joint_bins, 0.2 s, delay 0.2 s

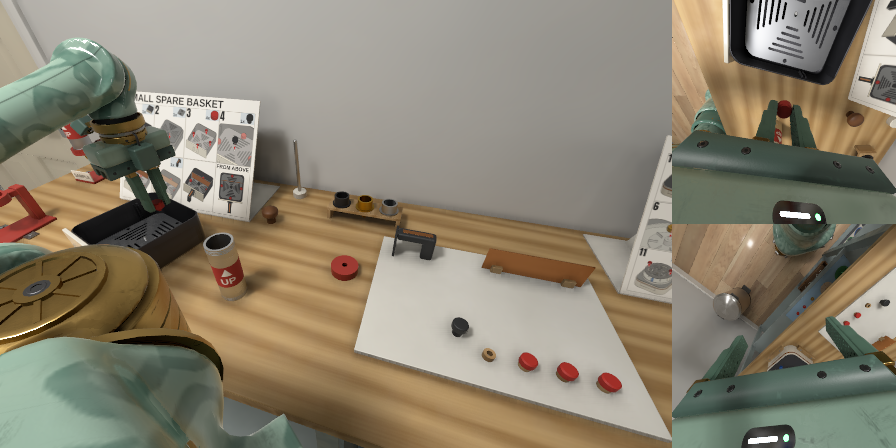R joints 143 50 -86 112 -106 145 -167, 346 -222 349, 0 0 -100, 0 100 0, 110. L joints 99 129 -73 107 146 -133 -41, 159 625 163, 1 -1 -100, 94 34 1, 19. Torso joints 281. Base. Head 52 37. Camera 143 68 450, 49 62 -61, 78 -62 0

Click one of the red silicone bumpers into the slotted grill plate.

128 128 128 128 128 128 128 255 152 131 103 122 106 134 113 0 128 128 128 128 128 128
